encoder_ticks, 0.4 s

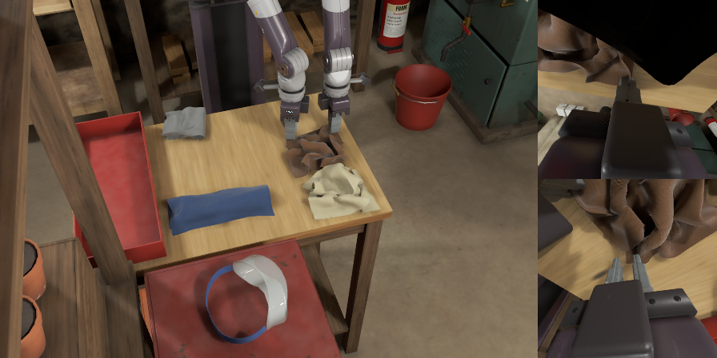R joints -30 71 22 49 -3 37 -36, 500 57 827, 3 -2 -100, 93 -37 3, 22. L joints -1 65 20 75 0 16 -89, 501 183 813, 5 0 -100, -100 0 -5, 3. Torso joints 814. Base. Camera 1597 -250 1874, -66 14 -74, 24 97 -3
1707,2855,2302,2607,2015,2467,1637,22,2039,2792,2276,2905,2051,2234,1031,3,814,0,0,2048

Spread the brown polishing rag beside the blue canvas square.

1706,2859,2303,2604,2005,2461,1654,14,2039,2797,2275,2901,2049,2235,1033,0,813,0,0,2048
